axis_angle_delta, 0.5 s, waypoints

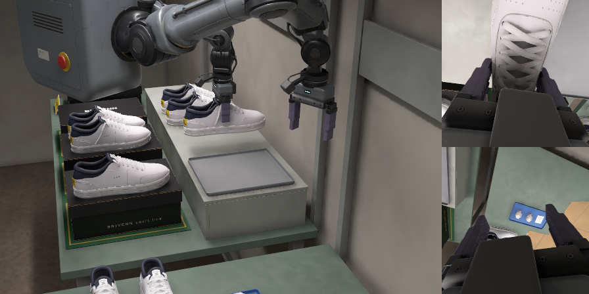R 331 -489 434, 0 0 -100, 0 -100 0, 94. L 569 47 264, 0 0 -100, -53 -85 -1, 73. Base. Camera -806 -1258 1004, 66 63 -42, 69 -72 0

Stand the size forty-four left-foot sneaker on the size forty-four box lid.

right position: 0.0 0.0 0.0
left position: 0.1 -0.1 9.2; rotation: -0.67 0.72 0.16 0.1; gripper: 6.3
base: 0.0 0.0 0.0
